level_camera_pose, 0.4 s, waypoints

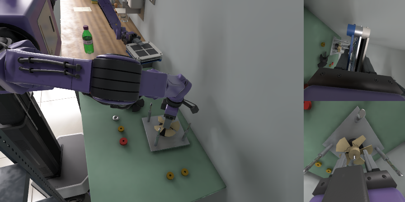R 150 602 470, 0 100 0, 26 0 97, 54. L 1 493 898, 66 1 -75, 1 -100 0, 36. Base. Camera 696, 9 71 69, 99 -13 0
R538651367500600500526500597054 L500623474566501425501400500036 B500500500

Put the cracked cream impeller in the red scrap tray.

R538654367500600500526500597054 L500623474566500425500400500000
